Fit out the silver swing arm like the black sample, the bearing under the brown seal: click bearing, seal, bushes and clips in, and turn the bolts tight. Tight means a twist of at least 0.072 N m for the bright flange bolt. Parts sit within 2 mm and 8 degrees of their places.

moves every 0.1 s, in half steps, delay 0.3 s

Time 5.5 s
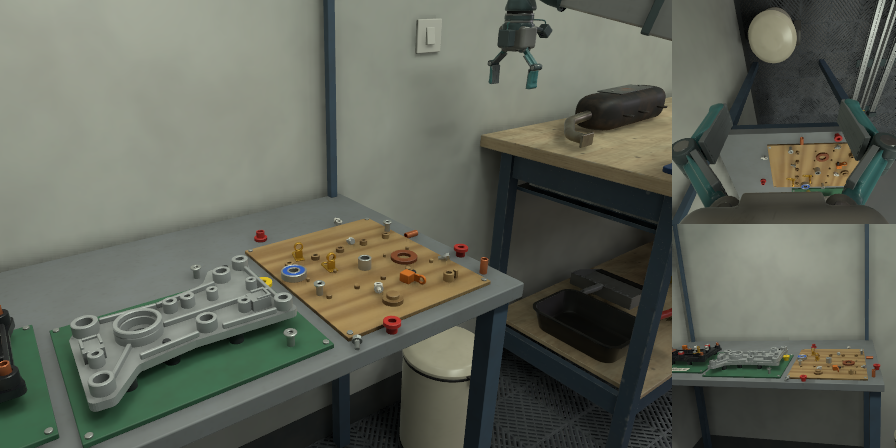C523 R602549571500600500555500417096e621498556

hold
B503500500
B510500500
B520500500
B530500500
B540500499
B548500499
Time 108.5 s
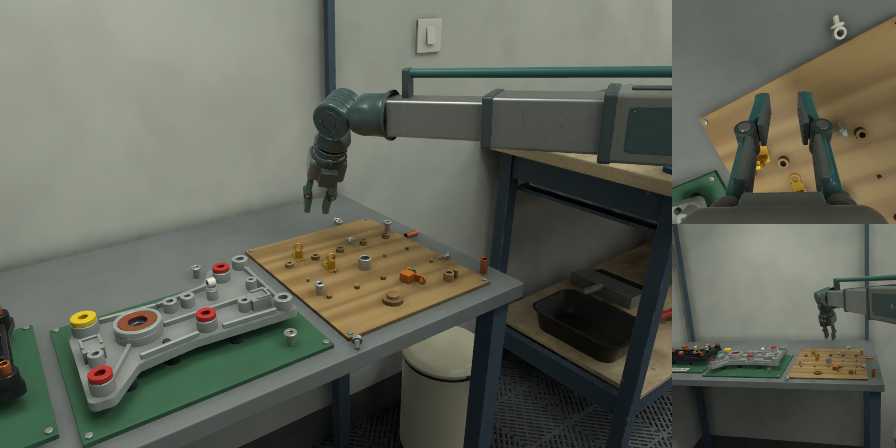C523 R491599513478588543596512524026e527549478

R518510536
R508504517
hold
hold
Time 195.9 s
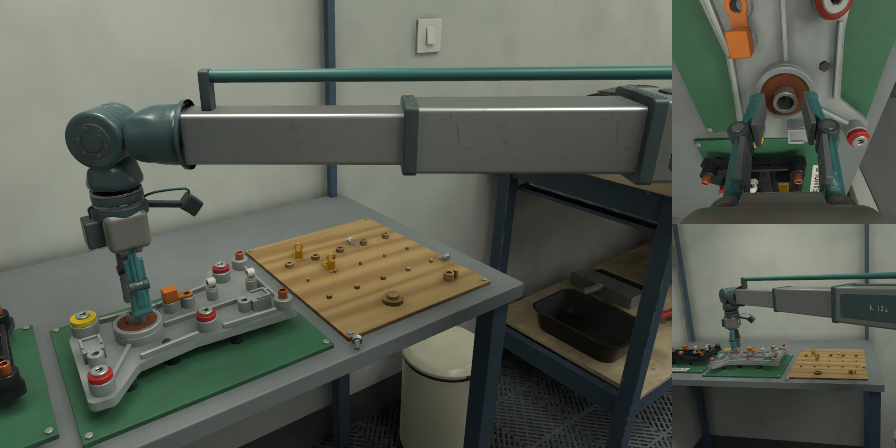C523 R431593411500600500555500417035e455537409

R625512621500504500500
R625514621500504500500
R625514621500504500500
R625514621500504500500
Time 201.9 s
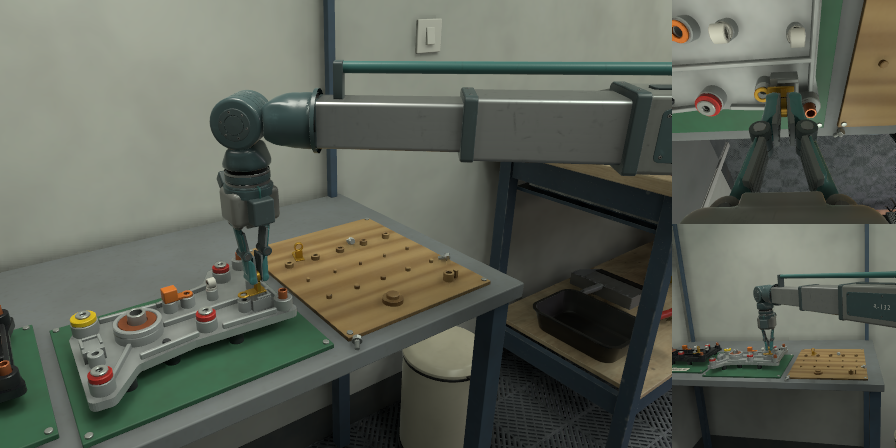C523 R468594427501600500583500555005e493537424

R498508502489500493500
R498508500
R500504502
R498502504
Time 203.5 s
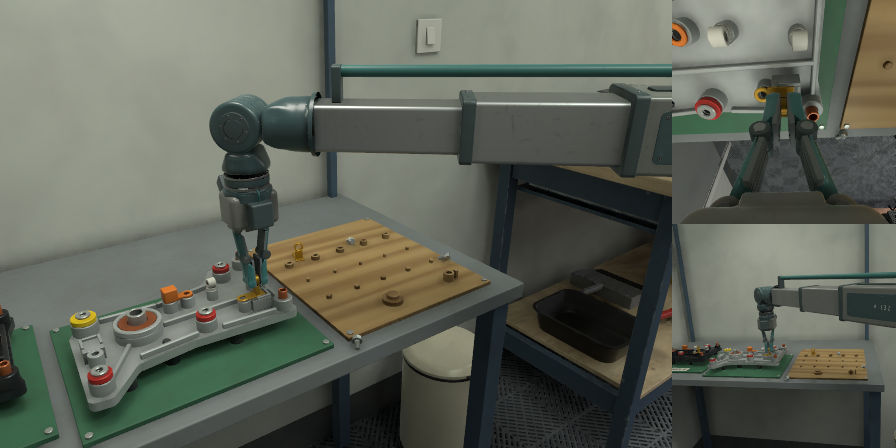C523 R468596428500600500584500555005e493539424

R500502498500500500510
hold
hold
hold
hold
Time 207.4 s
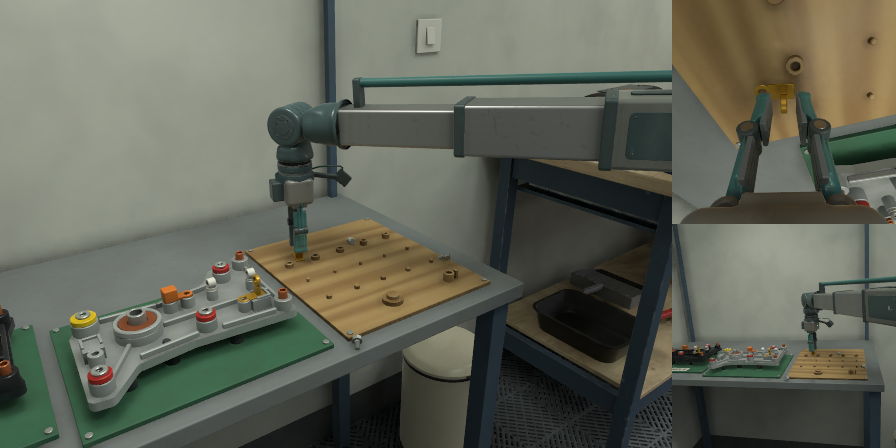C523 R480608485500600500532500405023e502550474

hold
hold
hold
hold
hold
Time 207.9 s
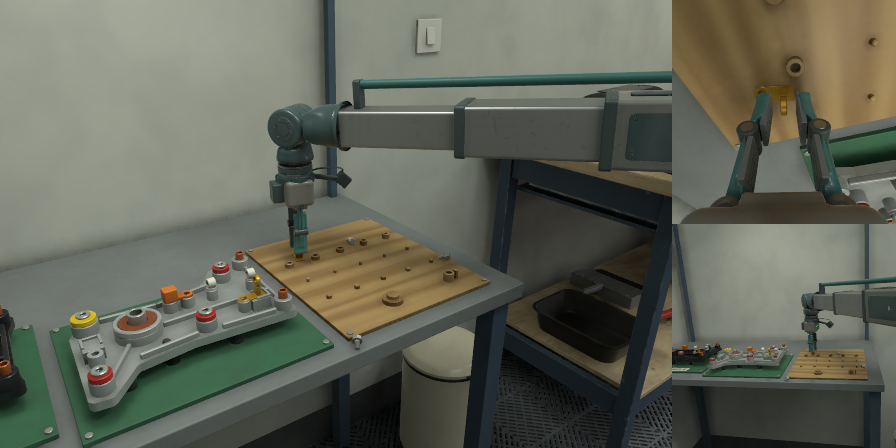C523 R480609485500600500532500405020e502550474

hold
hold
hold
hold
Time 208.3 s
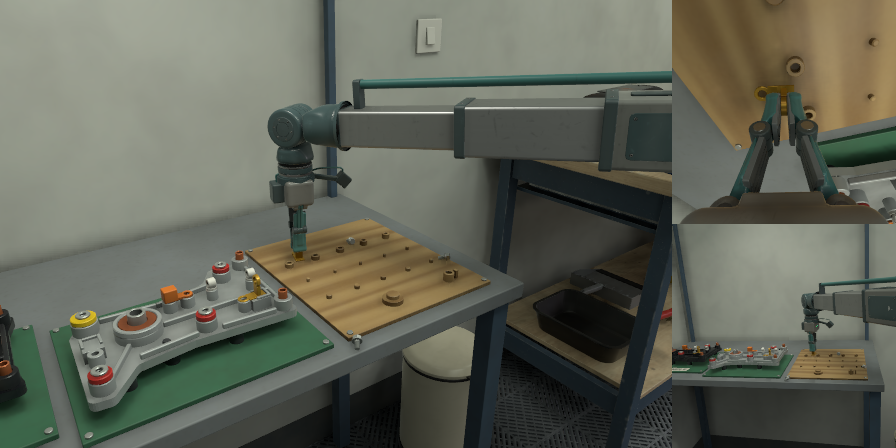C523 R480609485500600500532500405006e502550474

R500486500
R498466498500504500500
R490432485500516500500
R476406465500532500500
R453402432500560500500
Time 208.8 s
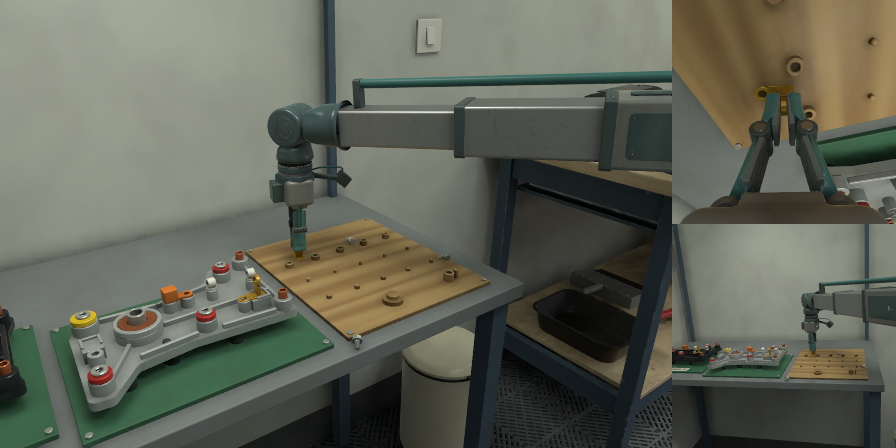C523 R480607485500600500532500405006e502548474

R435418402500588498500
R419446382500608498500
R412470373500618500500
R412486371500622500500
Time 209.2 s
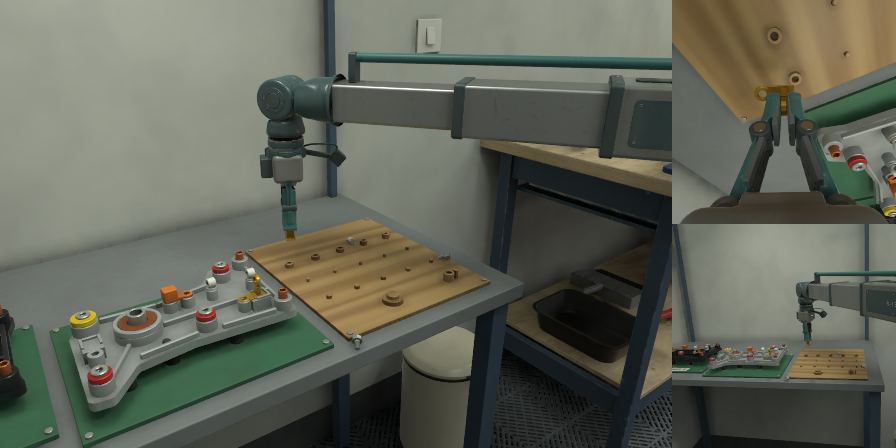C523 R475594478500600500511500401006e500539470

R412492369500622502500
R410494369500622502500
R410496369500622502500
R410496369500624500500
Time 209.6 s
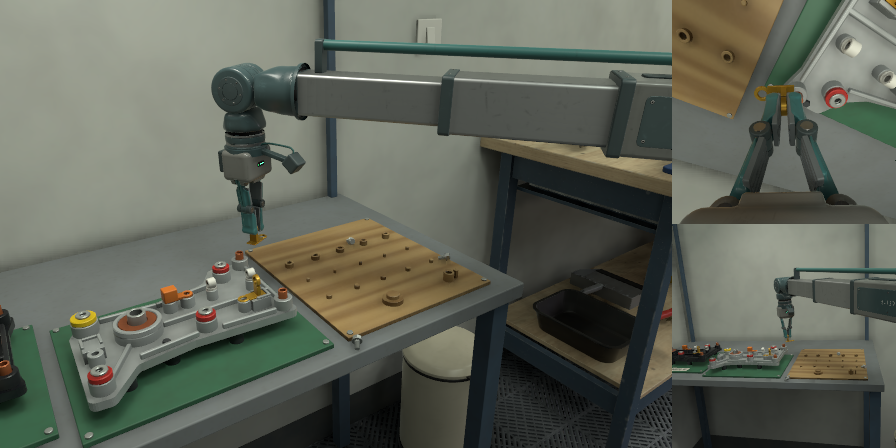C523 R461588458501600500448501415006e486532453

R410496369500624500500
R410494369500624500500
R412494369500622502500
R412496369500622502500
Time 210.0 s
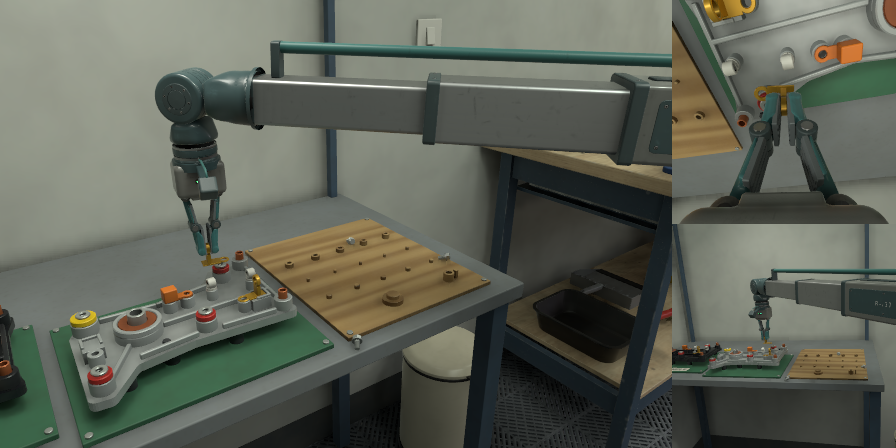C523 R446588437500600501406501467006e472532434

R412500371500622502500
R416512376500618502500
R422524386500608502500
R443536415498580502500
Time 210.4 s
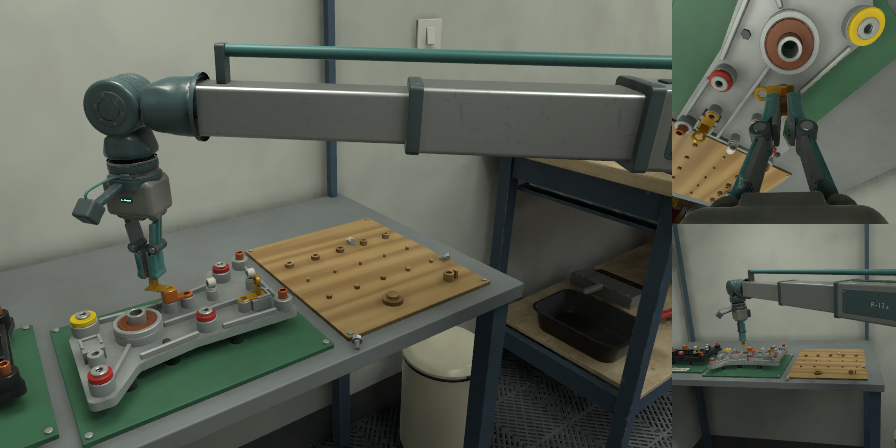C523 R432587415500600501406500534006e458531415

R466538448498550500500
R485528476498524500500
hold
hold
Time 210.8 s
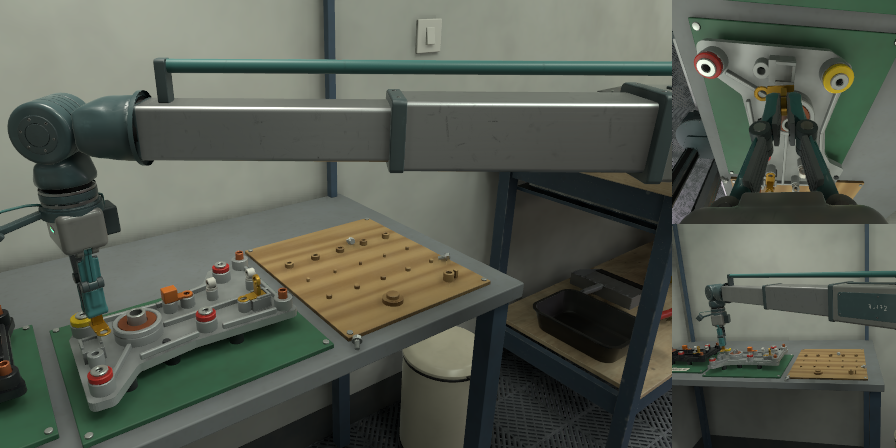C523 R419592397500600500441500581006e444535397

hold
hold
R502500502495500507500
R504500502490502515500
R506500505485502524500
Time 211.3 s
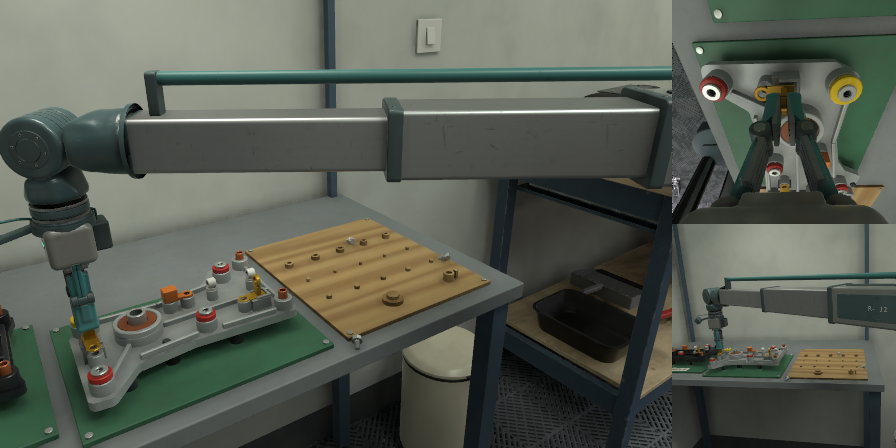C523 R418593396500600500444500583006e443537396

R506502505483502528500
R506506505487502523500
R504510502
R502510502497500506500
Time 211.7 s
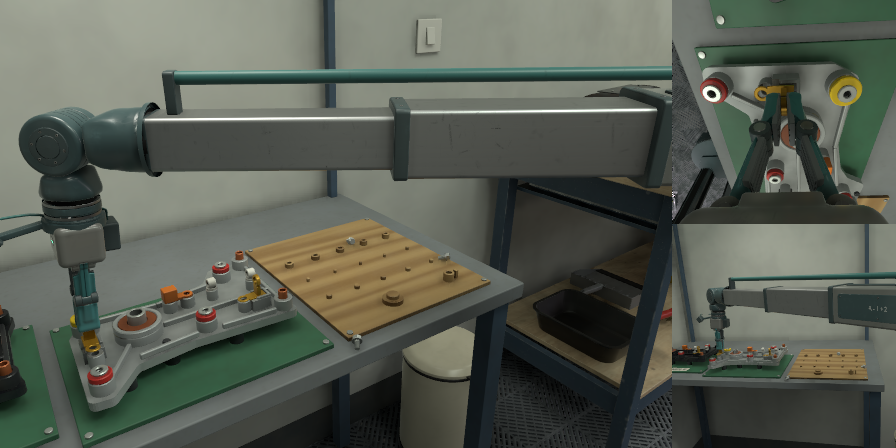C523 R419594396492599494445500583006e447537399

R502506502
hold
R504500502
R502500500503500494500
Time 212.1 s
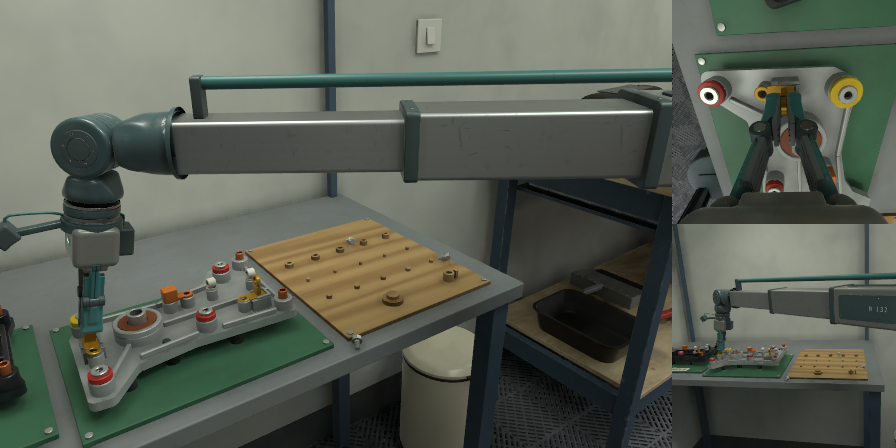C523 R419595397484598490445499584006e454539402

R498500498505500491500
R496500498510500485500
R496502498512500481500
R494502497512500481500
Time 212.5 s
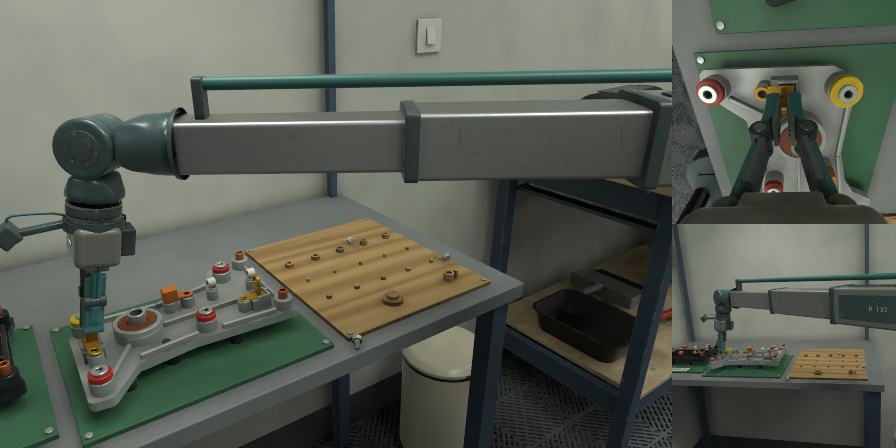C523 R420595397484598491445499584006e454539402

R494502497512500483500
R496502500
R496504500
hold
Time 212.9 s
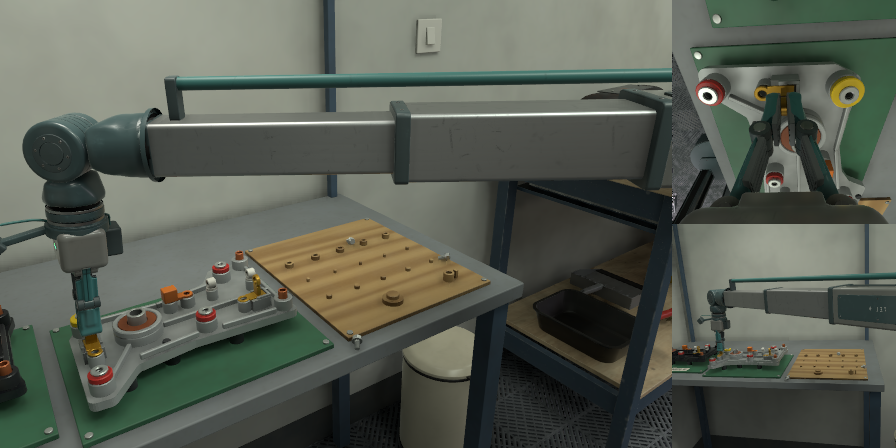C523 R419595397494600497445500584006e448538399

hold
R498502500500500500510
hold
hold
hold
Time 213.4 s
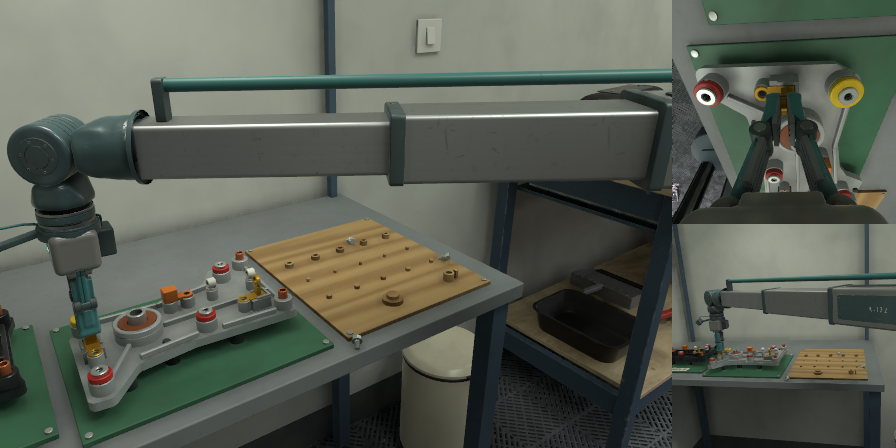C523 R418596397498600499445499584006e444539397

R500498500500500500511
R500486500
R502470500
R508436503498498500500
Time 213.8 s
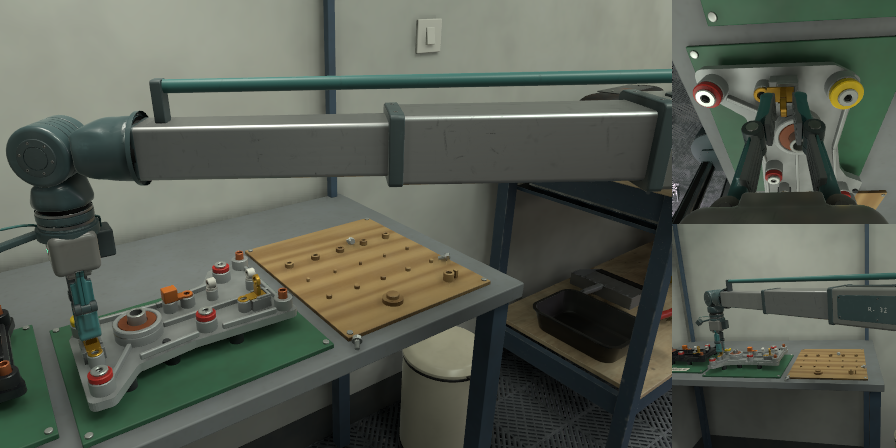C523 R418596397498600499445499584016e444539397

R522410504494494499500
R557404513486482500500
R594420521478468501500
R627462531470458503500
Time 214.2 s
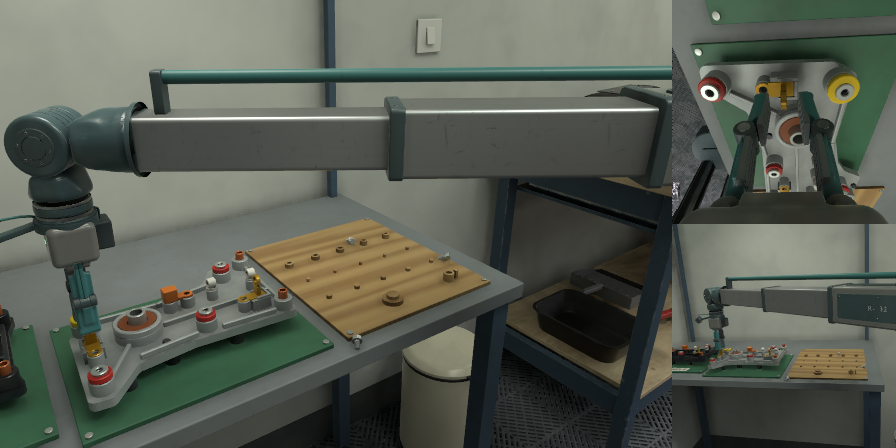C523 R418592397498600499445500583027e445535397

R643502533465452504500
R651534535463450506500
R651548533463450510500
R651554535462450512500
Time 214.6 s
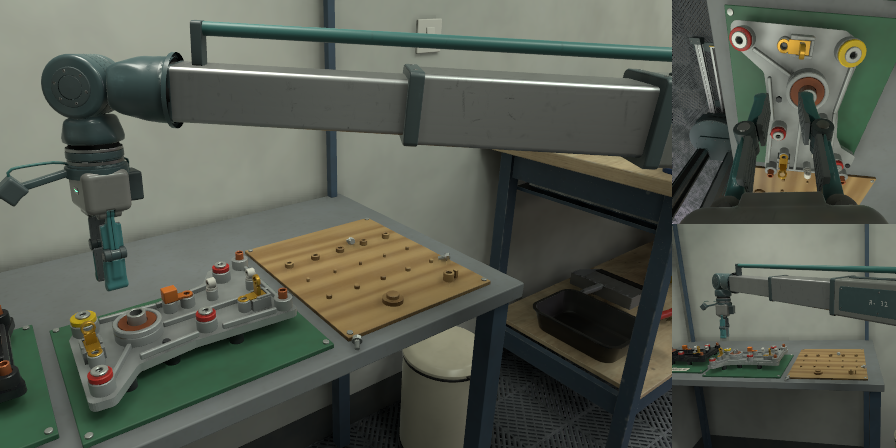C523 R431578399498599489434507574027e457524405

R651554535462452516500
R651554535462452518500
R651554535461454520500
R651554535463456522500
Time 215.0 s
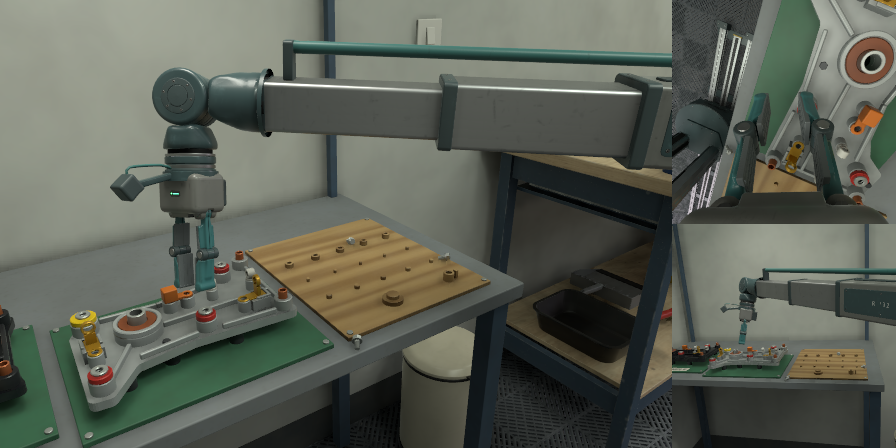C523 R455585405499595468415516550027e481532420

R649554533463456524500
R641550532465460524500
R626544529467466522500
R596534523476474517500
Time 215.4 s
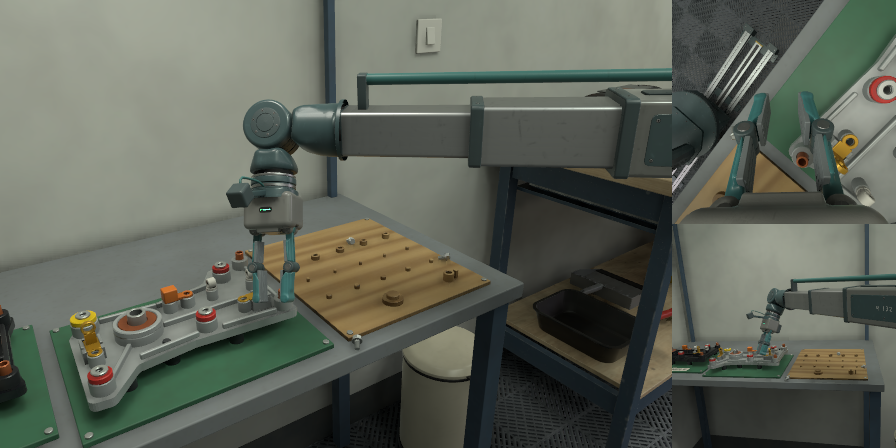C523 R480594411500586448404514523027e504544434

R567524516483482512500
R535512508491490507500
R516506504
hold
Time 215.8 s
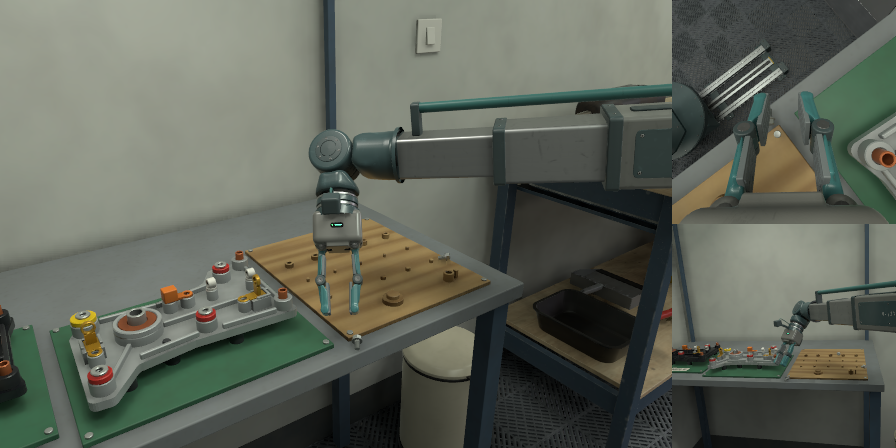C523 R502601415502575434400503501027e524556445

hold
hold
R500504498512500501486
R501508494528498503500
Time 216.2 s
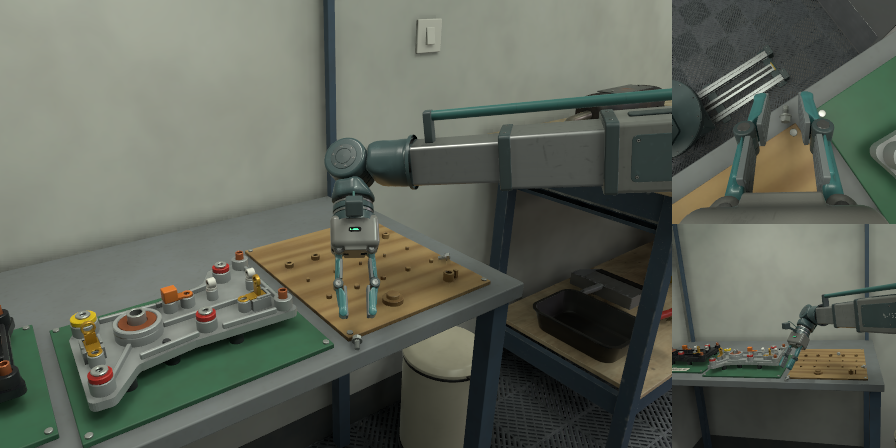C523 R506603416502572431400500497027e528558447

R502516486554496504500
R502524482578496505500
R502530480598494505500
R502532480602494508500
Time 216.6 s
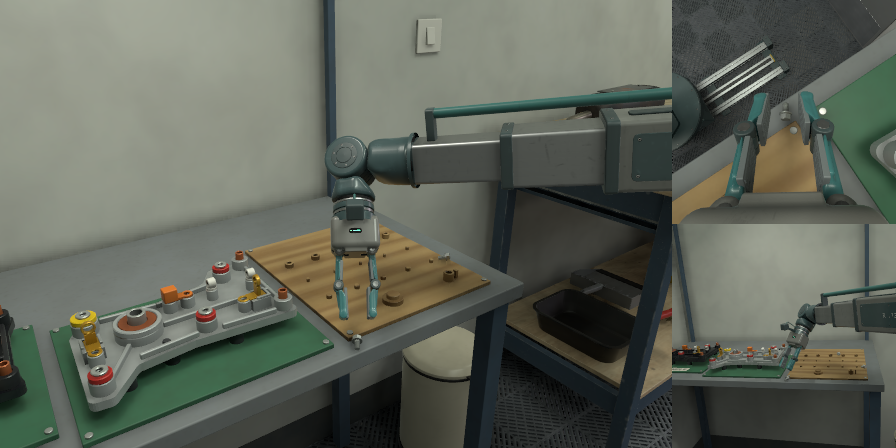C523 R506604416502580441400499496027e529555442

R502538486582494507500
R501544492552496506500
R500540498526498503500
R498530500510500501487
